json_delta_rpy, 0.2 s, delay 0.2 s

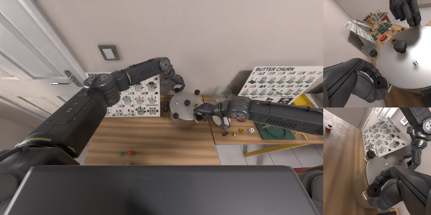R 379 -206 165, 0 0 -100, 62 78 0, 27, tips 12 21 104, 20 61 105, 5 60 105, -8 34 52, -18 33 48. L 572 -97 166, 0 1 -100, -7 100 1, 27, tips 14 -21 104, 20 -61 105, 5 -60 105, -8 -34 51, -18 -33 46. Base. Head 0 58. Camera 123 -3 678, 53 0 -85, 0 -100 0

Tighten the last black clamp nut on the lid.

{"right": {"position": {"x": 0.5, "y": 0.8, "z": 0.5}, "rotation": {"roll": -0.3, "pitch": 0.1, "yaw": 18.9}, "grip": 0.41, "thumb": {"thumb_x": 0.1, "thumb_y": -1.1, "thumb_z": 0.1}, "index": {"index_x": 0.0, "index_y": 2.8, "index_z": 0.1}, "middle": {"middle_x": 0.0, "middle_y": 3.3, "middle_z": 0.2}}, "left": {"position": {"x": -1.4, "y": 0.9, "z": -0.7}, "rotation": {"roll": 0.0, "pitch": 0.0, "yaw": 18.9}, "grip": 0.41, "thumb": {"thumb_x": 0.1, "thumb_y": 2.5, "thumb_z": 0.3}, "index": {"index_x": 0.0, "index_y": -3.2, "index_z": 0.1}, "middle": {"middle_x": -0.1, "middle_y": -3.0, "middle_z": 0.0}}}
